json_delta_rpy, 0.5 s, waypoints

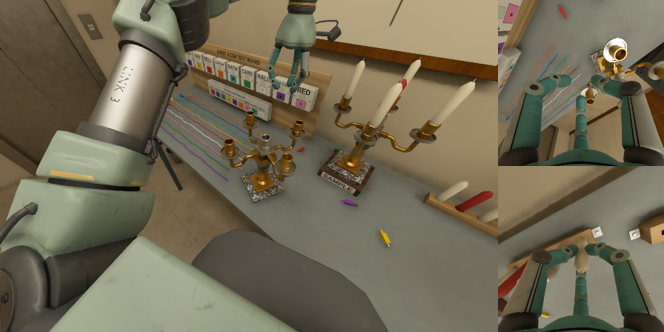R 566 -586 88, 13 -5 -99, -95 -30 -11, 14, tips 0 -13 146, 14 8 146, -14 8 146. L 585 150 311, -2 3 -100, -56 -83 -1, 36, tips 0 26 147, 22 -13 146, -22 -13 147. Base. Camera 98 32 498, 61 30 -73, 44 -90 0

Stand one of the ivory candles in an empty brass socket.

{"right": {"position": {"x": -15.4, "y": -4.3, "z": 50.3}, "grip": 0.00, "thumb": {"thumb_x": 0.0, "thumb_y": 13.9, "thumb_z": -7.3}, "index": {"index_x": -18.0, "index_y": -10.6, "index_z": -11.1}, "middle": {"middle_x": 17.4, "middle_y": -10.3, "middle_z": -10.4}}, "left": {"position": {"x": -0.1, "y": 0.1, "z": 0.0}, "thumb": {"thumb_x": 0.0, "thumb_y": -0.5, "thumb_z": 0.2}, "index": {"index_x": -0.5, "index_y": 0.5, "index_z": 0.1}, "middle": {"middle_x": 0.6, "middle_y": 0.2, "middle_z": 0.0}}, "base": {"forward": 0.0, "left": 0.1, "turn_left": 0.0}}
